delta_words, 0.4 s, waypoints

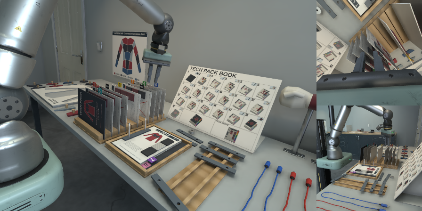R -13 142 747, -12 98 13, -98 -9 -19, 19. Camera 349, 3 33 95, 100 -8 0

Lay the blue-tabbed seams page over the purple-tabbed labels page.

R left 8 down 3 away 99 tipaway 5 ccw 29 tipleft 1
